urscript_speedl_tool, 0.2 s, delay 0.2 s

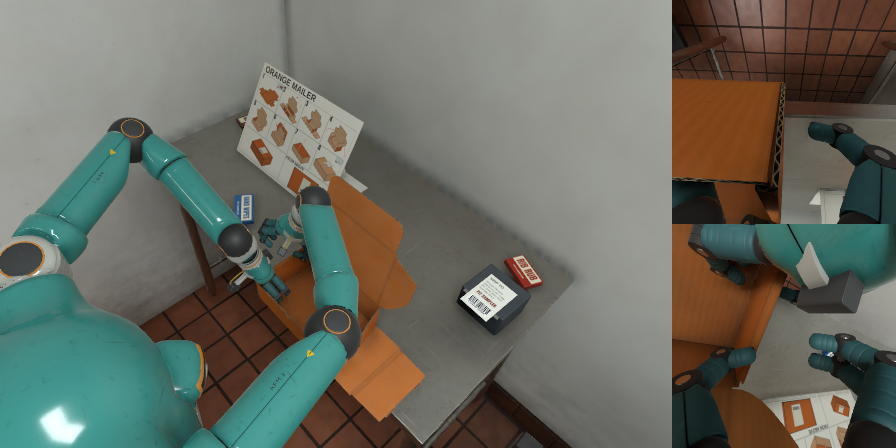R -117 880 707, -36 91 21, -87 -41 29, 52, tips 0 -36 128, 12 32 131, -12 32 131. L -142 962 655, 24 96 17, -65 3 76, 48, tips 0 33 129, 12 -32 131, -12 -32 131. Base. Camera 972, 1 74 67, 100 -2 0

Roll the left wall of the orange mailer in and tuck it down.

speedl(in_tool([0.114, -0.113, -0.148, 0.00, -0.09, 0.28]), a=5) # right
rq_move(142) # right
set_thumb([0.000, 0.109, -0.014]) # right
set_index([0.000, 0.000, 0.000]) # right
set_middle([0.000, 0.000, 0.000]) # right
speedl(in_tool([0.000, 0.000, 0.000, 0.00, 0.00, 0.00]), a=5) # left
rq_move(159) # left
set_thumb([0.000, 0.000, 0.000]) # left
set_index([0.000, 0.000, 0.000]) # left
set_middle([0.000, 0.000, 0.000]) # left
set_base([0.002, 0.001, 0.00])
